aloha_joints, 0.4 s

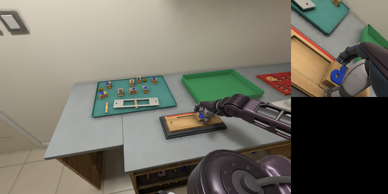R joints 90 129 -107 125 62 -41 36, 244 -486 51, 4 6 -100, 89 -46 1, 53, tips 12 6 105, 20 72 106, 6 72 106, -8 35 50, -18 34 45. Torso joints 594. Base. Head -37 43. Camera 115 -53 520, 58 -44 -68, -60 -80 0
[1.564, 2.251, -1.868, 2.178, 1.082, -0.721, 0.626, 0.66, 0.012, 0.006, 0.105, 0.020, 0.072, 0.106, 0.006, 0.072, 0.106, -0.008, 0.035, 0.050, -0.018, 0.034, 0.045, 0.594, 0.000, 0.000, 0.000, -0.649, 0.751]

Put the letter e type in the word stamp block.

[1.545, 2.260, -1.808, 2.193, 1.128, -0.750, 0.609, 0.65, 0.012, 0.007, 0.105, 0.020, 0.071, 0.105, 0.006, 0.072, 0.106, -0.008, 0.035, 0.053, -0.018, 0.033, 0.048, 0.593, 0.000, 0.000, 0.000, -0.649, 0.751]
